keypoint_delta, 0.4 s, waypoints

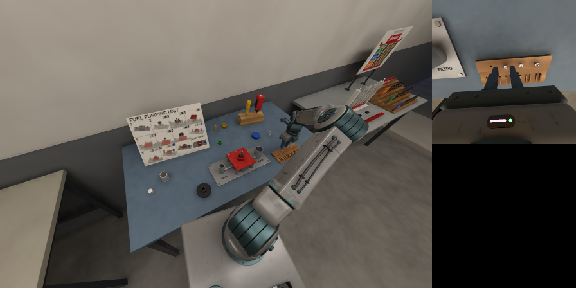R 436 699 601, 0 100 0, 89 0 45, 25. Base. Camera 759, 0 75 66, 100 0 0

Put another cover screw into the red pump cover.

R506506498500500500500500500 B500500500
